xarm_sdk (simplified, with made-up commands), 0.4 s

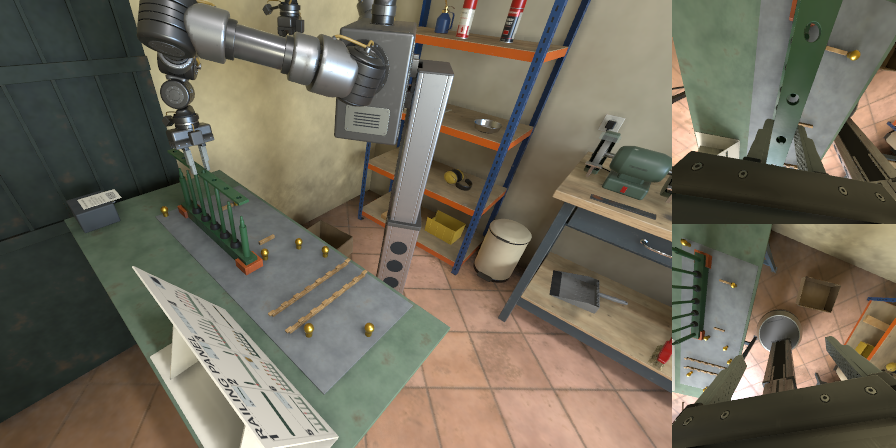R 362 -138 506, 0 0 -100, 0 -100 0, 110. L 513 268 256, -14 9 -99, -53 -85 0, 30. Base. Camera -37 1026 710, 14 -79 -60, -98 -21 6
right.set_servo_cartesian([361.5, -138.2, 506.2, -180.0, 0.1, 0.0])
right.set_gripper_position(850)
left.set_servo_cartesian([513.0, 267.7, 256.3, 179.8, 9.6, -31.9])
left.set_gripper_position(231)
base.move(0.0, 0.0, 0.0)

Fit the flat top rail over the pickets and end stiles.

right.set_servo_cartesian([360.9, -138.6, 506.3, -180.0, 0.0, 0.0])
left.set_servo_cartesian([512.8, 267.8, 248.3, 179.9, 9.8, -31.9])
left.set_gripper_position(0)
base.move(0.1, 0.0, 0.0)
